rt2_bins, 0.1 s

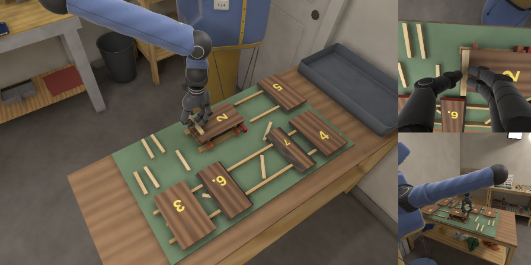R 606 -229 133, 1 -2 -100, -41 91 -2, 8, tips 0 -16 175, 15 14 177, -15 14 177. Base. Camera 1326 -325 1032, -59 9 -80, 14 99 1

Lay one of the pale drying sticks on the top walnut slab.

0 127 132 123 128 128 128 255 128 128 128 128 128 128 128 128 128 128 128 128
